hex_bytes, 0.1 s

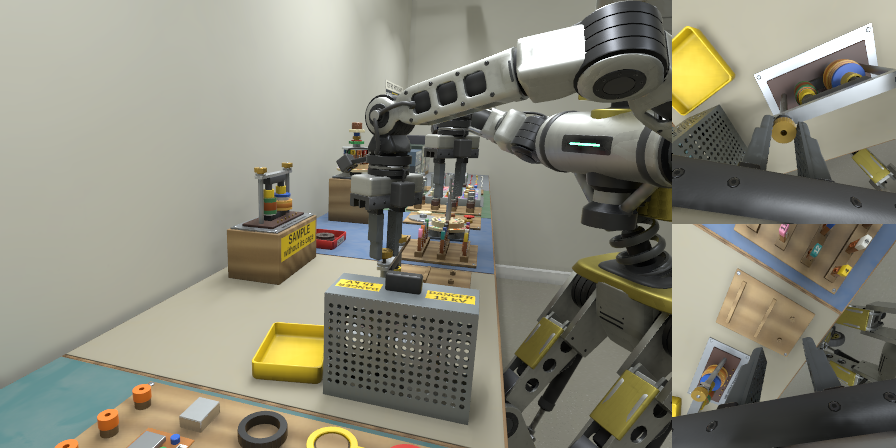R 250 139 963, 0 100 0, 91 0 42, 41. L 82 195 684, 0 100 0, 81 0 59, 25. Base. Camera 335, 0 22 98, 100 -2 0

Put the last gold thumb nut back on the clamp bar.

8008008008008008009FA7FE80080880380BA53FF2800800800
